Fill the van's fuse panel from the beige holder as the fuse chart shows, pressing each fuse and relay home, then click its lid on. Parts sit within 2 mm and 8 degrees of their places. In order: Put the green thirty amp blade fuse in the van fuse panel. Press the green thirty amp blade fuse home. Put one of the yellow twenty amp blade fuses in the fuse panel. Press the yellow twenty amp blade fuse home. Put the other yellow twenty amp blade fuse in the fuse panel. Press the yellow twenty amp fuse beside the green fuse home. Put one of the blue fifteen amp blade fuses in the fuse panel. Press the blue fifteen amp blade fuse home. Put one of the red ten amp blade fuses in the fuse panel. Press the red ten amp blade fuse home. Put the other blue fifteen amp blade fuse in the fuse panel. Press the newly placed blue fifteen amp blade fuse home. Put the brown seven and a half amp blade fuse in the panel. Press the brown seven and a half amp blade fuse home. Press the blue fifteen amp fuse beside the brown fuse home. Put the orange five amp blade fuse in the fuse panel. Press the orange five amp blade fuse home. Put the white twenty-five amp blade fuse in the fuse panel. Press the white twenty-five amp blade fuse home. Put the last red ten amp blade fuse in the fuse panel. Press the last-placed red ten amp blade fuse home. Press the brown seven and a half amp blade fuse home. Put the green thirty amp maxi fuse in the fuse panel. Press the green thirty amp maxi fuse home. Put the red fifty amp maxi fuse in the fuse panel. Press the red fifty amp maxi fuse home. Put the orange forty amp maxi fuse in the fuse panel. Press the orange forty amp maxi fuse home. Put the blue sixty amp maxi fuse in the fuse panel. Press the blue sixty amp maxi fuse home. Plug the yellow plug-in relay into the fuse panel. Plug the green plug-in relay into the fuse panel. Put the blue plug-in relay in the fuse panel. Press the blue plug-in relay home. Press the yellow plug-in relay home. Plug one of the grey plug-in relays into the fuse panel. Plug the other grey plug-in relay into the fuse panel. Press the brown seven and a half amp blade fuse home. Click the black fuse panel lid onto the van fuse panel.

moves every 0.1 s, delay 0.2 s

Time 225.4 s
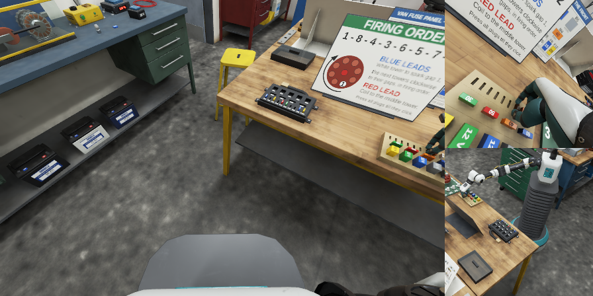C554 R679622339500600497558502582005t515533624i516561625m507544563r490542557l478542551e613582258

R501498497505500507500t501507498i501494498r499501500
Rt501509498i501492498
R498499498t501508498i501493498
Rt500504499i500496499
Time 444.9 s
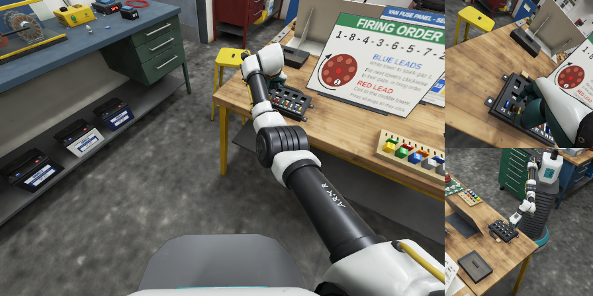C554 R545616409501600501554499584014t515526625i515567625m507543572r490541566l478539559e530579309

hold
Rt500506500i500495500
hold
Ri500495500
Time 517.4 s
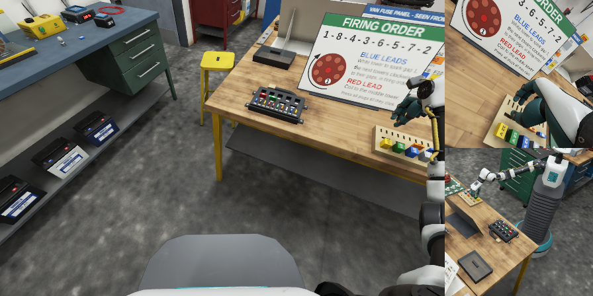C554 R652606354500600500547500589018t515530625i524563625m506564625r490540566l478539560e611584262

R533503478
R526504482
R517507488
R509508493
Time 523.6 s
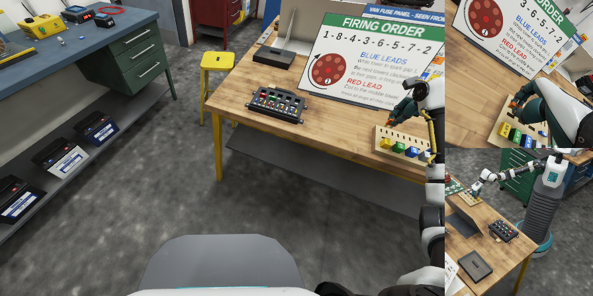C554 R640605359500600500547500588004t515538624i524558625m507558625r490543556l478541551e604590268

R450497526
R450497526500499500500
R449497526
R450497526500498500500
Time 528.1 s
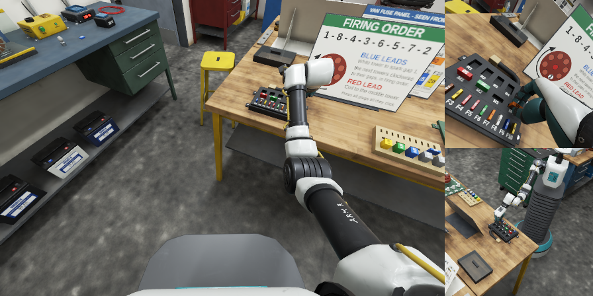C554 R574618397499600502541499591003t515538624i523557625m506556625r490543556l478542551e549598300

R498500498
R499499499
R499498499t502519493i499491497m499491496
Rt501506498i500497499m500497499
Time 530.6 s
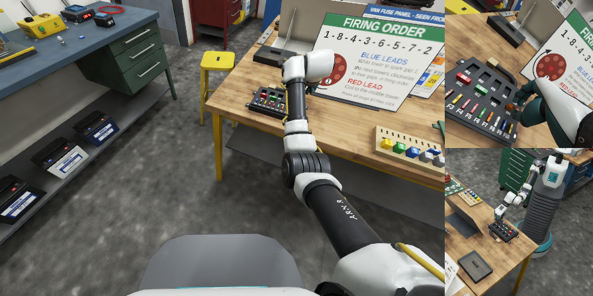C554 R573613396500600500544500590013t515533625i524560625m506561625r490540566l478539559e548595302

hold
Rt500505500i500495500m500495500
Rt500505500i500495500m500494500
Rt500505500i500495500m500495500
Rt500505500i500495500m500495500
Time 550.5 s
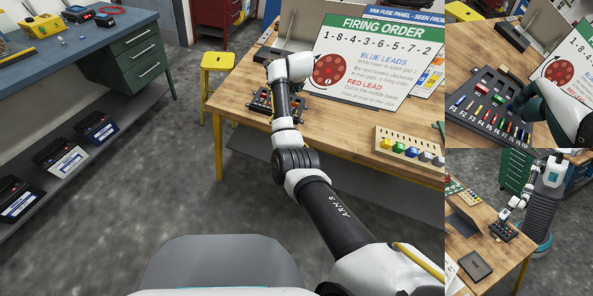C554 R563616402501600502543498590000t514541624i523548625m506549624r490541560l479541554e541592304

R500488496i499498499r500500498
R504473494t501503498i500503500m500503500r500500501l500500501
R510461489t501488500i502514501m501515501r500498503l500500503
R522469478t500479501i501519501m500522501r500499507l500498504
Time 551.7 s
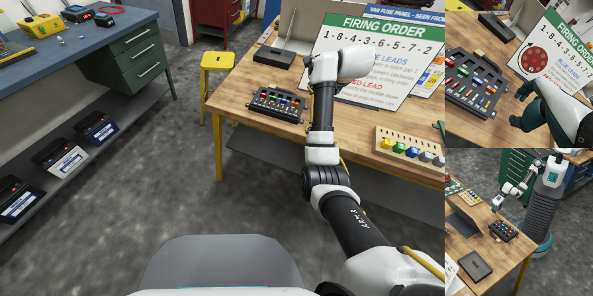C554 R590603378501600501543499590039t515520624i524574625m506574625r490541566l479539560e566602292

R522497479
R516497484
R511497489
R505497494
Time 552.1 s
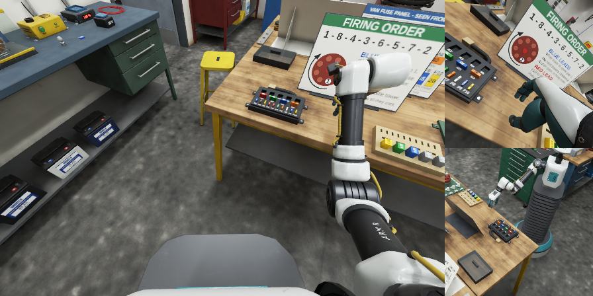C554 R601603369501600500543499590039t515520624i524574625m506574625r490541566l479539560e578603284

hold
hold
hold
hold
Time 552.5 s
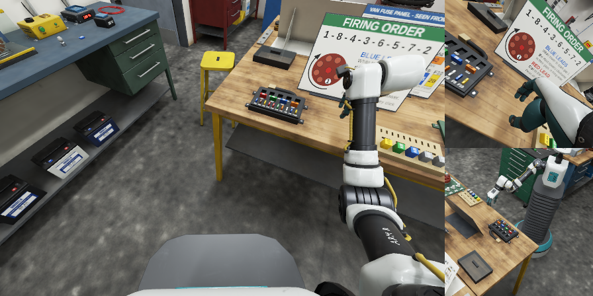C554 R603602367501600500543500590039t515520624i524574625m506574625r490541566l479539560e581603283

B503503496
B512512486
B523523473
B532532463
B535536459
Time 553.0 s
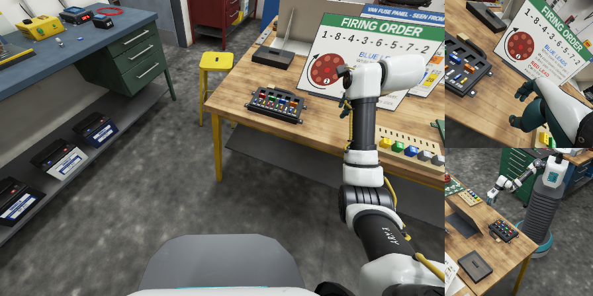C554 R602602367500600501543499590039t515520624i524574625m506574625r490541566l479539560e577603285

B533533463
B524524473
B510510487
hold
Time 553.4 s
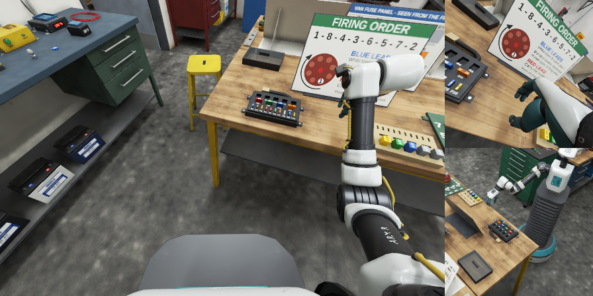C554 R603602367501600500543499590039t515520624i524574625m506574625r490541566l479539560e582603282

hold
hold
hold
hold
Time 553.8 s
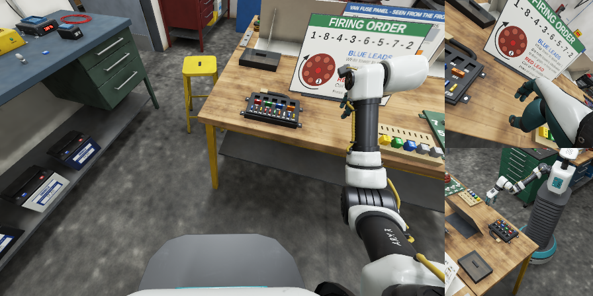C554 R604602366500600501543499590039t515520624i524574625m506574625r490541566l479539560e581603283

hold
hold
hold
hold
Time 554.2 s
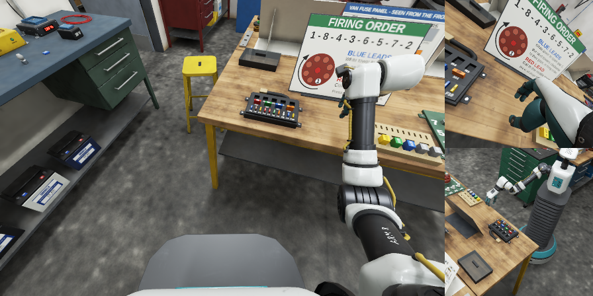C554 R603602367501600500543500590039t515520624i524574625m506574625r490541566l479539560e581603283

hold
R509499495
R521500491500499500500
R536501485500498500500
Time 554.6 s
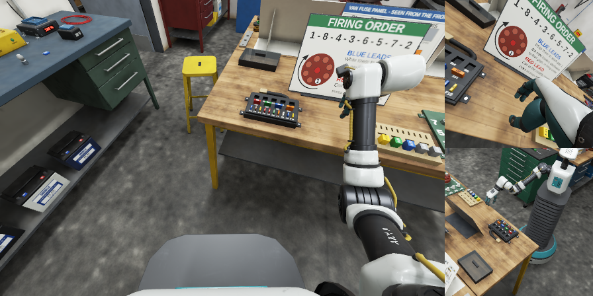C554 R603602367501600500543500590039t515520624i524574625m506574625r490541566l479539560e582603282

R544502481500497500500
R549501479500496500500
R551500478500496500500
R548500480501496500500
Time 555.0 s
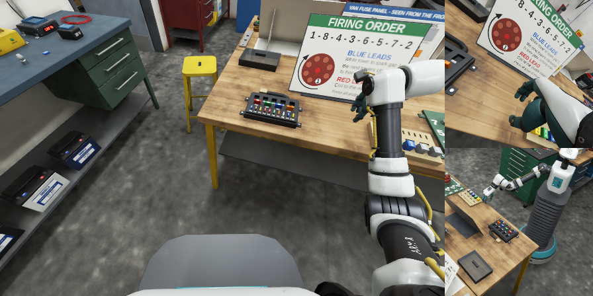C554 R618604361501600500540500592039t515520624i524574625m506574625r490541566l479539560e599597270

R542501482501496500500
R535503485
R528505488500498500500
R518508492
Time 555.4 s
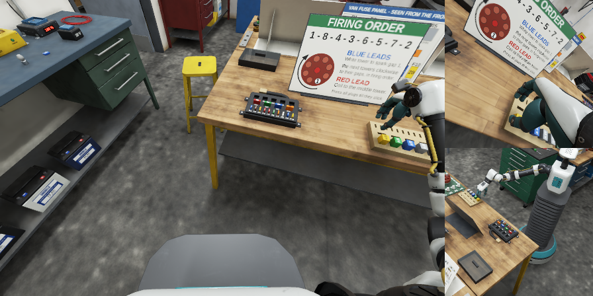C554 R637605354500600500535500594039t515520624i524574625m506574625r490541566l479539560e613585256

R509509495
R503506497
hold
hold
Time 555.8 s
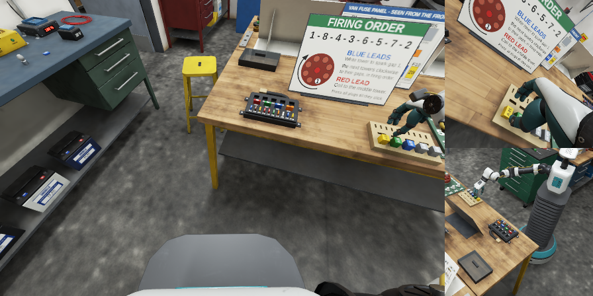C554 R644609351500600500534500594039t515520624i524574625m506574625r490541566l479539560e615582253

hold
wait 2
R498499500
hold
hold
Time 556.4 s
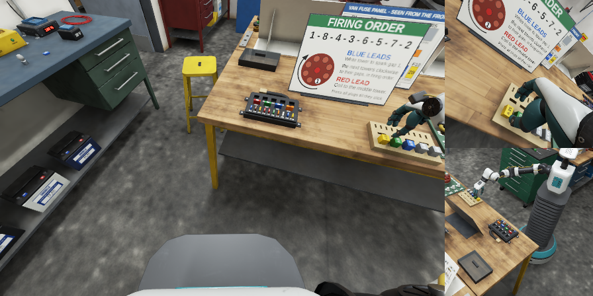C554 R644609351500600500534500594039t515520624i524574625m506574625r490541566l479539560e615582253

hold
R500504497
R501511496500501501500
R501516496
R500517497
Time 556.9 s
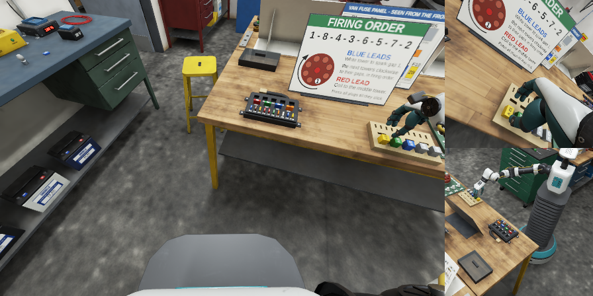C554 R644611351500600500534500594039t515520624i524574625m506574625r490541566l479539560e615583252

R499515498
R499513499
R499508499
R499505499
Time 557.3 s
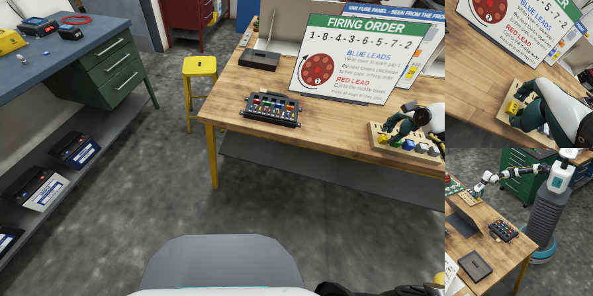C554 R645618350499600500535500594039t515520624i524574625m506574625r490541566l479539560e614585251

R499502499
hold
hold
Rt500506500i500495500m500496500
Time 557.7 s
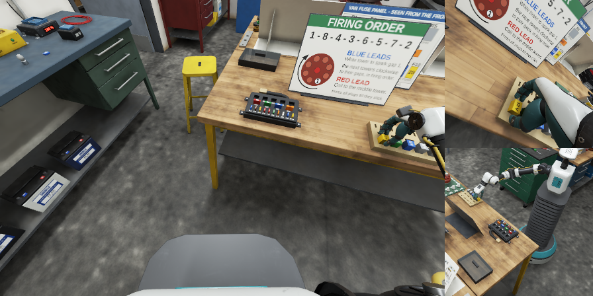C554 R645620350499600500535500594039t515520624i524574625m506574625r490541566l479539560e613586251

hold
Ri500495500m500496500
Rt500505500i500495500m500496500
Rt500504500i500495500m500496500
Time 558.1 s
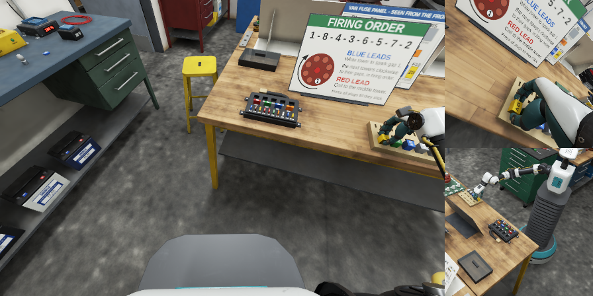C554 R645620350499600500535500594029t515525624i524569625m506570625r490541566l479539560e613586251

Rt500505500i500499500m500496500
Rt500502499i500498499m500499500
Rt501507498i499496499m500498499r500500499l500500499
Rt501512496i499493498m500496498r500500497l501500497
Rt501514496i499492498m500495498
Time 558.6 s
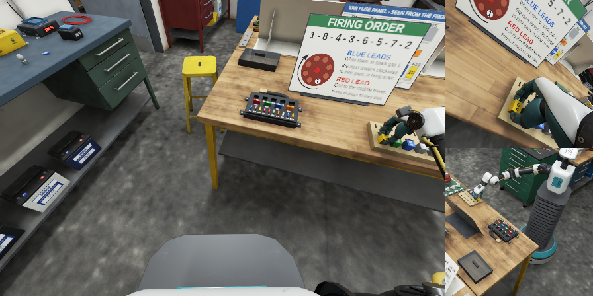C554 R645620350499600500535500594025t515527625i524567625m506568625r490541566l479539560e613586251

Rm500494498r500500497l501500497
Rt501512497r500500497l500500497
hold
Rr499500497l500500498
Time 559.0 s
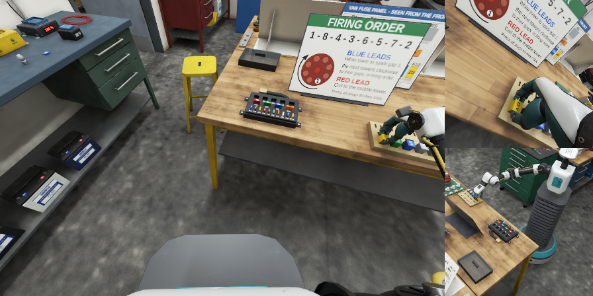C554 R645620350499600500535500594023t515528624i524567625m506567625r491540563l479539557e613586251

Rr499500497l500501498
hold
R499496499
R499493499r500501498l500501498
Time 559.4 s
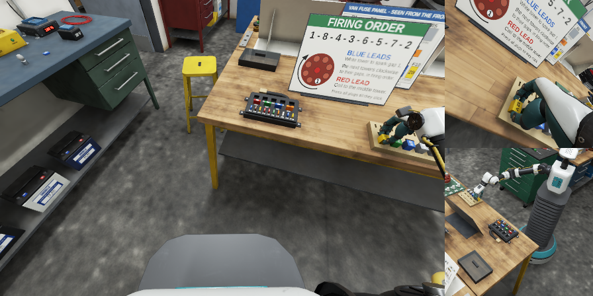C554 R645620350499600500535500594023t515528624i524567625m506567625r490540559l479540553e613586251

R499490499
R499489498
R499488498r500502499l500501499
R499486499
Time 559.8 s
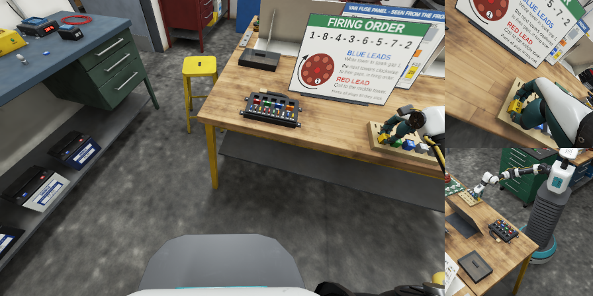C554 R645618350499600500535500594023t515528624i524566625m506567625r490541557l478541551e614585251

R498483499
R498479500
R491478503
R479480511
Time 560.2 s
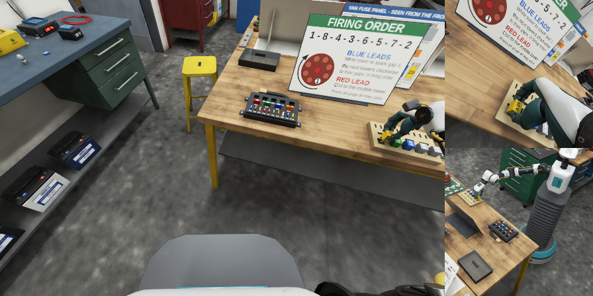C554 R645613350499600500535500594023t515528624i524566625m506567625r490543556l478542551e615582252

R466484519
R456488526500499500500
R451491529
R449493530
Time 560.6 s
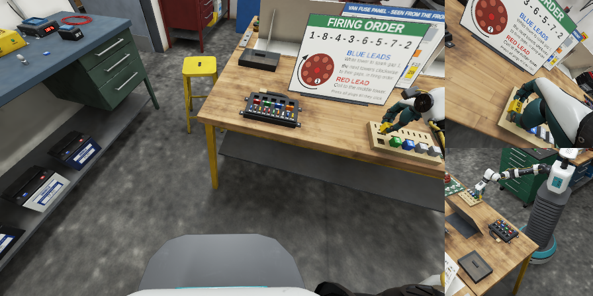C554 R638607355499600500535500594023t515528624i524566625m506567625r490543556l478542551e611587258

R448493530
R449493529500499499500
R449492529
R449493529500499500500
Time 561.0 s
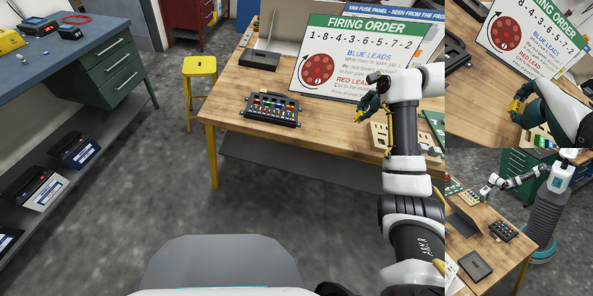C554 R616604368499600500534500594023t515528624i524566625m506567625r490543556l478542551e588598281

R449493529500499500500
R449493530500498500500
R449493530
R450493529
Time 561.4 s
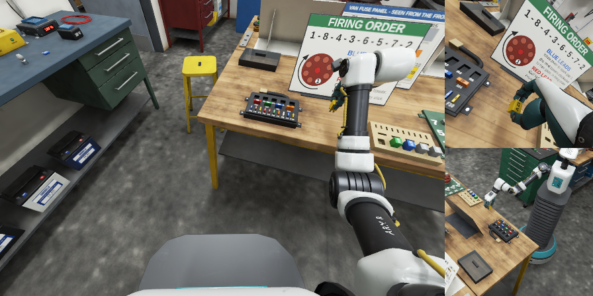C554 R596602380500600500532500595023t515528624i524566625m506567625r490543556l478542551e568598295

R450494529
R449495529501499500500
R451497528
R455499526
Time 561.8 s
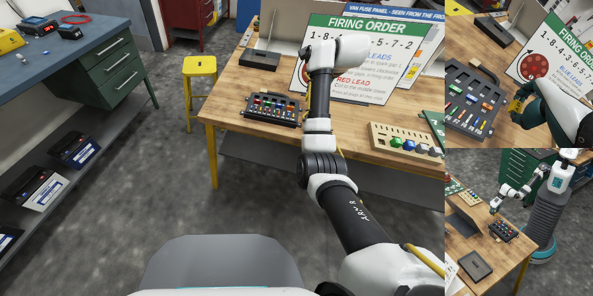C554 R576600392499600500531500595023t515528624i524566625m506567625r490543556l478542551e550591304

R461502523
R468506518
R477510512
R486512506
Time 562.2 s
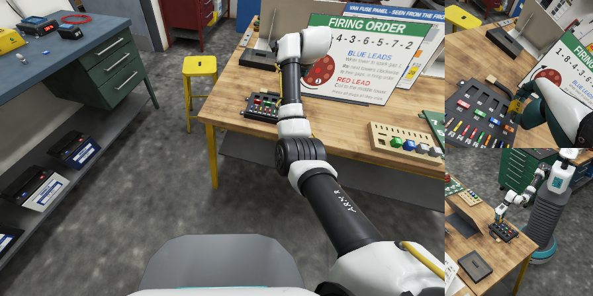C554 R559601403500600500530500595023t515528624i524566625m506567625r490543556l478542551e539585308

R494509502500499500500
R498504499
hold
hold
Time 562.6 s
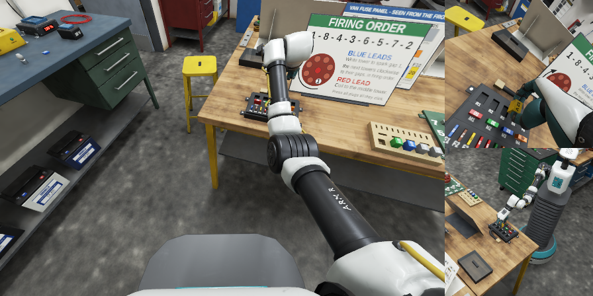C554 R554606405500600500530500596023t515528624i524566625m506567625r490543556l478542551e537584308

hold
R499505499501502499500
R499511499502503497500
R499517499
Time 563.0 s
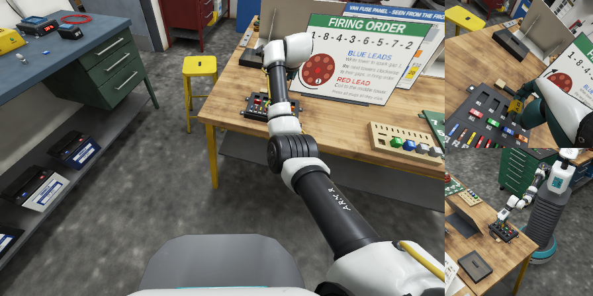C554 R554606405500600500530500595023t515528624i524566625m506567625r490543556l478542551e537585307

R499515499
R500514499
R500511498
R499508499
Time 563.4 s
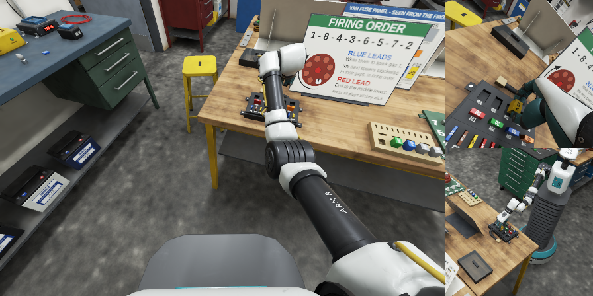C554 R554614405502600501532498595023t515528624i524566625m506567625r490543556l478542551e536589305

R499505499
Rt502512497
hold
hold
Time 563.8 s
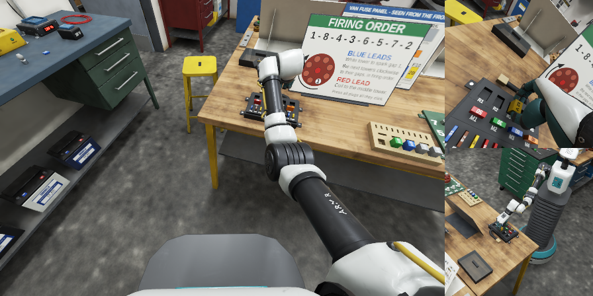C554 R554616406502600502532497595023t515528624i524566625m506567625r490543556l478542551e537589305

R499507499t503519494i499489497m499491496l501500501
R498511498t504526491i498486496m499487495
R498514498t504527490
R499515498i498486496
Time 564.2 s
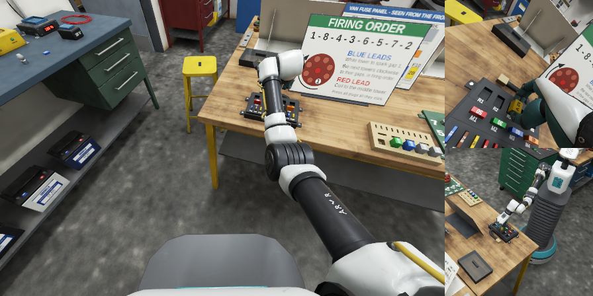C554 R554617406502600502532497595022t515528624i524566625m506566624r490543556l478542551e537590305

R499517498
R500519498t503527490m500489496
R500518498
hold
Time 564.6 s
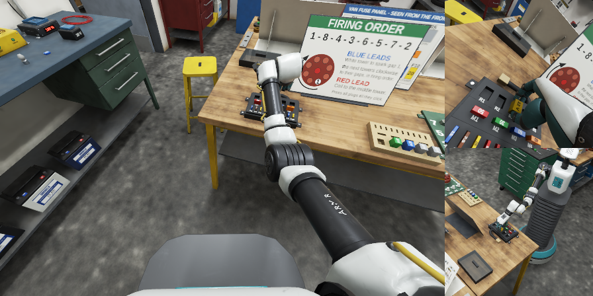C554 R554618407502600503532496595022t515529624i524565625m506566624r490543556l478542551e537590306

hold
R499510498
R499505498t502521493i498490497m500491497
R499502498t501507498i499496499m500497499
R499499498t500499500i500501500m500501500
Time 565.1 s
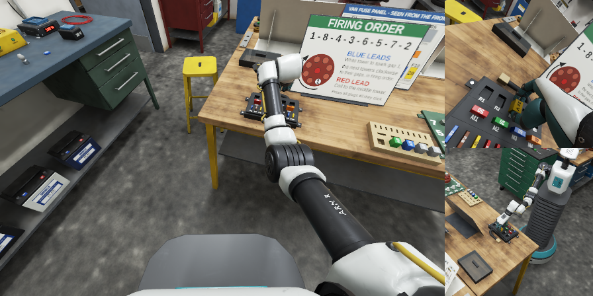C554 R554618406502600503532497595022t515529624i524566625m506566624r490543556l478542551e537590306

Rt500497500i500503500m500503500
Rt500497500i500504500m500504500
R498499498
Rt500498500i500502500m500501500r500499501l500499501
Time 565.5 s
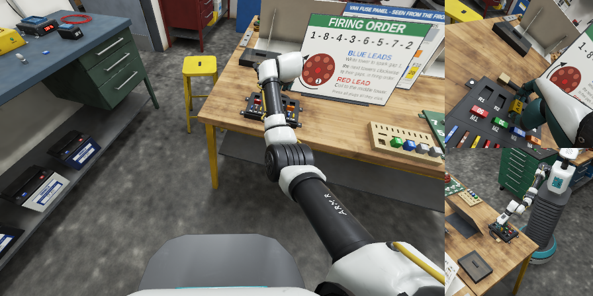C554 R554618405502600501532498595028t515526624i524569625m507569624r490543556l478542551e537590305

Rt500498501m500500501r500498504l500498504
Ri500501500m500500501r500499503l500499503
Rm500501501r500499506l501499506
R499491499t500499500r500499505
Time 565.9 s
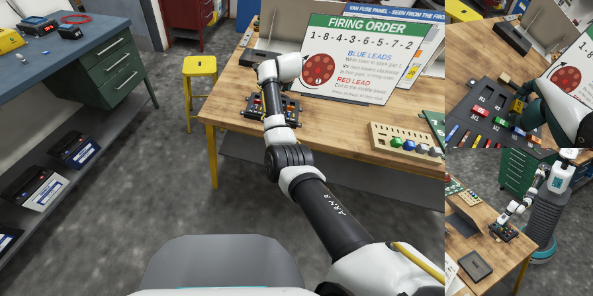C554 R554618405502600502532498595032t515523624i524571625m507571625r490541559l478540554e536590305

R499480499r500499505l501499504
R503467497t500497500i500502500m500502500r500500502l500500502
R510460492r500500502l500500501
R523463485i500502500m500502500
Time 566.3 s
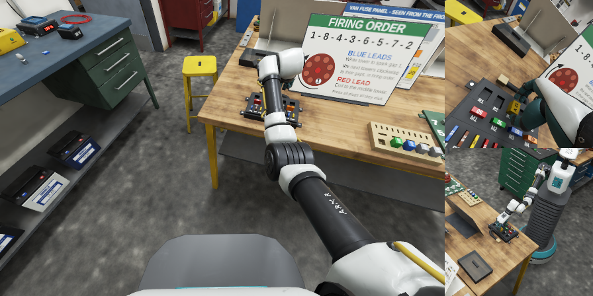C554 R554612405502600502532498595035t515522624i524572625m507572625r490540565l479539559e537588306

R537475477
R546489471
R550495469
R550498469500501500500
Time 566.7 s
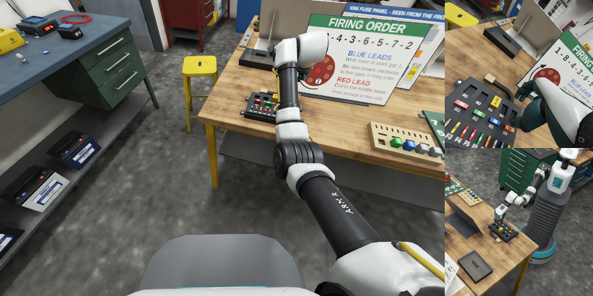C554 R567601398502600502532497595038t515520625i524573625m507574625r490540566l479539559e545591304

R549500470
R549501469499501500500
R550500469
R549500469499500501500
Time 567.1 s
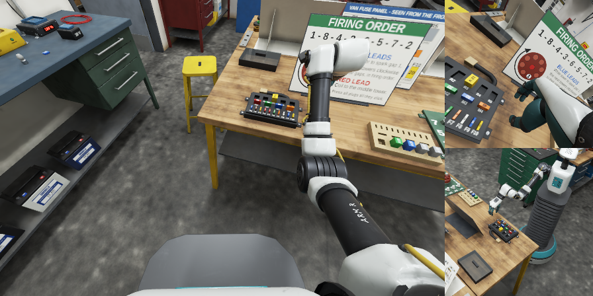C554 R585602387502600502533497594038t515520625i524573625m507574625r490540566l479539559e557596299

R549501470
R550501469500501501500
R549501470
R549501470500501500500
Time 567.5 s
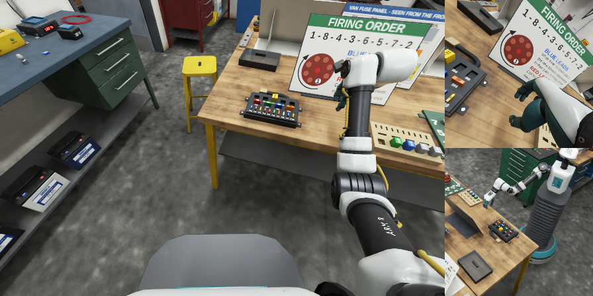C554 R605603375501600501533499594038t515520625i524573625m507574625r490540566l479539559e577599289

R549501469
R549501469
R549501470
R547501471499501501500
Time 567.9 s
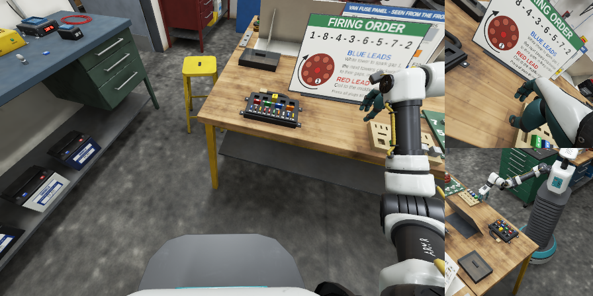C554 R628604362501600501534499594038t515520625i524573625m507574625r490540566l479539559e601593270

R544501473
R538502476
R531503480
R523505484
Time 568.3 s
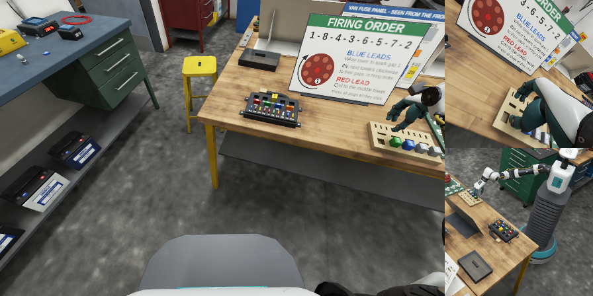C554 R646606352500600500535500594038t515520625i524574625m507574625r490540566l479539559e614582256

R515506489
R508505494
R503502497
hold
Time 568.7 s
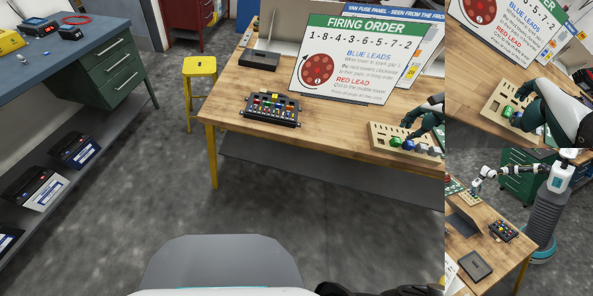C554 R654608347500600500535500594038t515520625i524574625m507574625r490540566l479539559e618577250

hold
hold
R498505498
R498513498
R499518498
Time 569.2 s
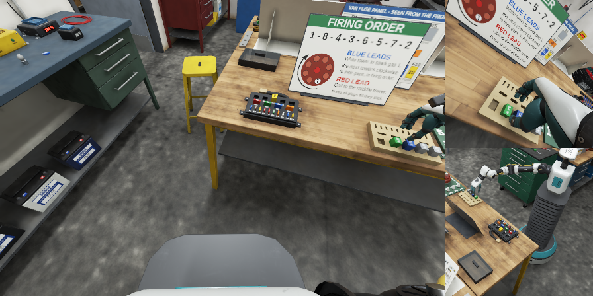C554 R654609347500600500535500594038t515520625i524574625m507574625r490540566l479539559e618577250

R499517499501499499500
R499515499
R499513499500500500500
R499509499
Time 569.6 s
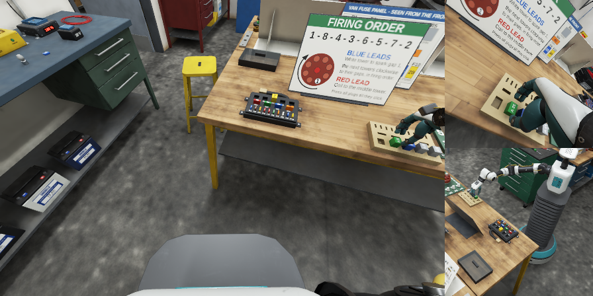C554 R654616347501600500534499594038t515520625i524574625m507574625r490540566l479539559e617579249

R499505499
hold
R498500499
hold
